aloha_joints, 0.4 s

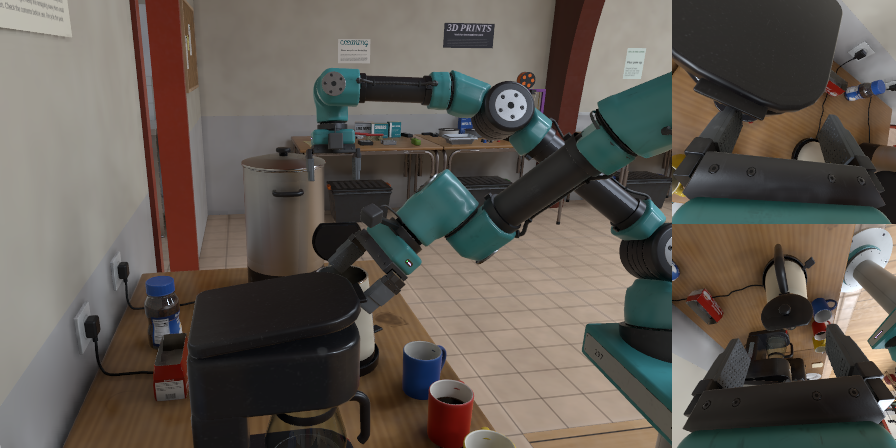R joints 0 43 45 -7 93 84, 736 -360 412, -2 23 -97, -99 -11 0, 94. L joints -19 36 109 -104 34 133, 727 61 329, 74 9 -67, 36 -89 28, 94. Camera 800 827 663, -6 -95 -30, -100 6 1
[-0.338, 0.620, 1.905, -1.822, 0.588, 2.313, 1.00, -0.001, 0.758, 0.780, -0.120, 1.626, 1.459, 1.00]

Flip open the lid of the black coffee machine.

[-0.383, 0.616, 1.720, -1.521, 0.600, 1.982, 1.00, -0.001, 0.758, 0.780, -0.120, 1.625, 1.458, 1.00]
